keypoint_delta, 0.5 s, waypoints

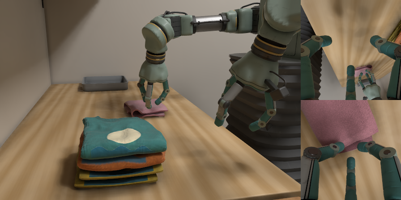R 1 234 914, -9 95 30, 72 27 -64, 29, tips 0 -23 147, 19 11 146, -19 11 147. L 183 185 592, -26 92 29, -76 -1 -65, 79, tips 0 48 147, 41 -24 147, -41 -24 147. Base. Camera 289, 0 24 97, 100 0 0

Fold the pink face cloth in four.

R503499507485508478520503487t500496500i504502500m496502500 L500500500496500497503500503t500500500i500500500m500500500 B500500500
